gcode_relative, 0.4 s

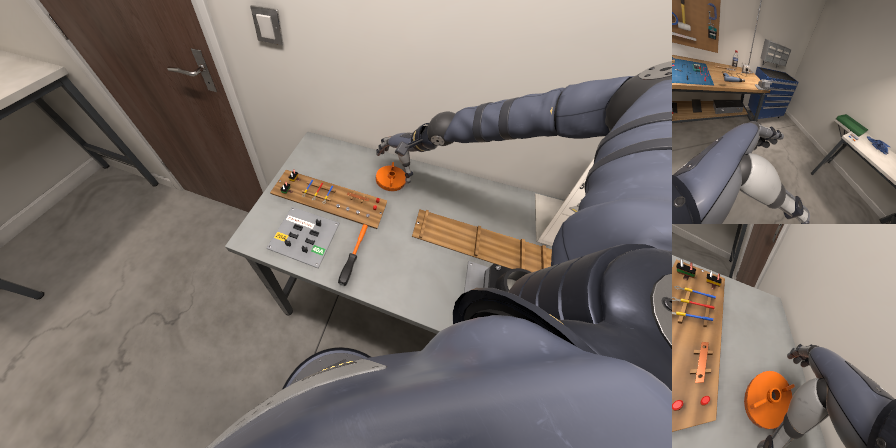R 577 -407 939, 0 0 -100, 99 17 0, 96, tips 15 -21 118, 21 115 119, 4 115 120, -12 116 116, -28 113 96. L 399 404 1344, 74 40 -54, 48 -88 0, 96, tips 15 12 123, 21 -106 124, 4 -106 125, -13 -107 122, -28 -104 102. Base. Head -22 57. Camera 115 -27 1501, 50 -21 -84, -38 -92 0

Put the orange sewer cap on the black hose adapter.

T1 G91 G1 X-0.3 Y0.1 Z-7.3
T2 G91 G1 X0.3 Y-0.1 Z-7.6
